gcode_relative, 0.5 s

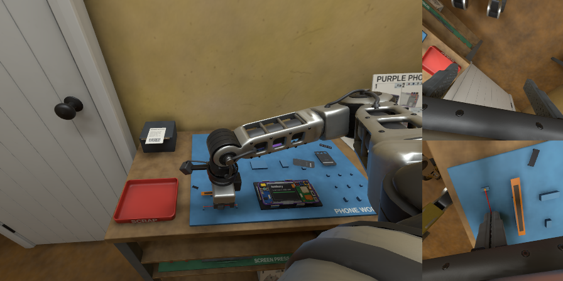R 317 -225 28, 0 0 -100, 85 -52 0, 1. L 300 150 305, 0 0 -100, 0 100 0, 110. Base. Head -35 39. Camera 110 -49 477, 63 -44 -64, -57 -82 0

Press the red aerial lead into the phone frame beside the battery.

T1 G91 G1 X-3.1 Y-4.1 Z15.0 A0.0 B0.0 C0.0 S0.0
